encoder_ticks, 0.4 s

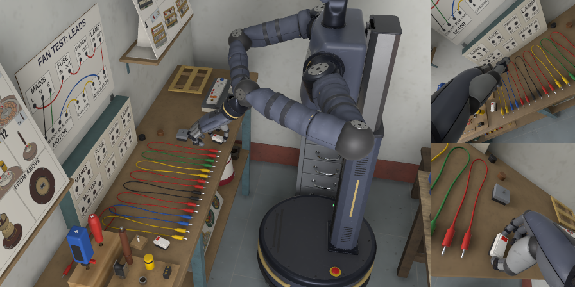R joints 74 1 -109 100 41 -98 128, 435 55 825, 0 0 -100, 93 -37 0, 26, tips 15 18 124, 15 73 125, 7 44 72, -10 40 64, -21 39 58. L joints 68 107 -57 135 82 -62 35, 380 390 1069, 0 0 -100, -100 0 0, 0, tips 64 -96 80, 23 -80 105, 5 -84 111, -13 -78 106, -31 -69 91. Torso joints 701. Base. Camera 137 1464 1947, 17 -76 -63, -98 -19 -3
2893,2061,813,3187,2514,933,3502,26,15,18,124,15,73,125,7,44,72,-10,40,64,-21,39,58,2818,3267,1396,3589,2983,1345,2448,0,64,-96,80,23,-80,105,5,-84,111,-13,-78,106,-31,-69,91,701,0,0,2048

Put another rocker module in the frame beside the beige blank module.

2910,2078,830,3219,2527,918,3494,10,16,32,122,16,61,123,7,44,67,-10,40,61,-21,39,54,2818,3266,1396,3590,2983,1344,2449,0,65,-96,79,23,-81,105,5,-84,111,-13,-78,106,-31,-69,91,701,0,0,2048
